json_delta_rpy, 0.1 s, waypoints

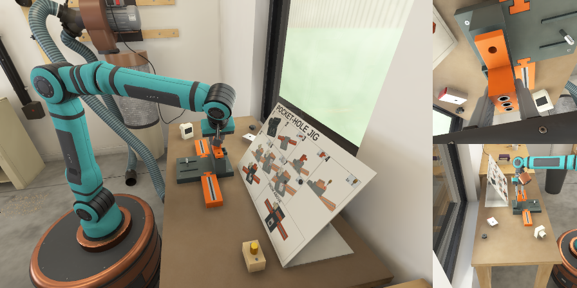R 669 -31 129, -8 50 -86, -98 -17 -1, 29. Camera 684 -712 512, -2 86 -50, 100 0 -4

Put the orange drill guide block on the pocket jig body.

{"arm": {"position": {"x": 0.5, "y": 0.3, "z": -9.5}, "rotation": {"roll": -0.4, "pitch": 0.2, "yaw": 0.0}, "grip": 0.00}}
